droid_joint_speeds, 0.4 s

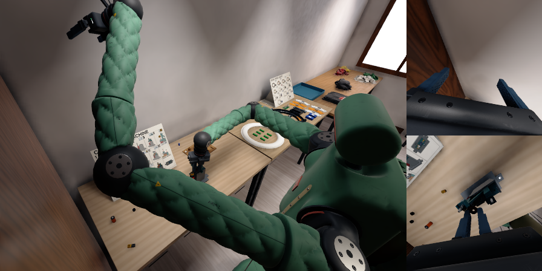R joints 75 45 -83 125 -105 89 -58, 630 -105 143, 8 6 -100, -68 -73 -10, 16. L joints 109 18 -67 70 42 -90 37, 1008 75 788, 87 18 -47, 7 -97 -24, 110. Torso joints 746. Base. Camera 297 570 950, 33 -73 -60, -89 -46 6

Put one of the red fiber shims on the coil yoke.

[-0.02, 0.00, -0.01, -0.02, -0.03, -0.02, -0.02, 0.87, 0.00, 0.00, 0.00, 0.00, 0.00, 0.00, 0.00, 0.00, 0.000, 0.000, 0.000, 0.000]
